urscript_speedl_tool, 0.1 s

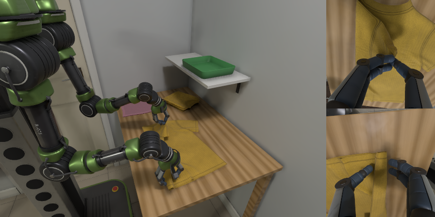R 7 639 464, 0 100 1, -93 0 -37, 35, tips 0 -26 145, 12 26 146, -12 25 146. L -37 592 790, 1 100 0, 88 -1 48, 0, tips 0 26 148, 12 19 133, -12 19 135. Base. Camera 1457, -2 52 85, 100 3 0

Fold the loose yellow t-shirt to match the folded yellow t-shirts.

speedl(in_tool([0.000, -0.001, 0.018, 0.00, 0.00, 0.00]), a=5) # right
rq_move(185) # right
set_thumb([0.000, 0.000, 0.000]) # right
set_index([0.000, 0.000, 0.000]) # right
set_middle([0.000, 0.000, 0.000]) # right
speedl(in_tool([0.000, 0.000, 0.000, 0.00, 0.00, 0.00]), a=5) # left
rq_move(255) # left
set_thumb([0.000, 0.000, 0.000]) # left
set_index([0.000, 0.000, 0.000]) # left
set_middle([0.000, 0.000, 0.000]) # left
set_base([0.000, 0.000, 0.00])
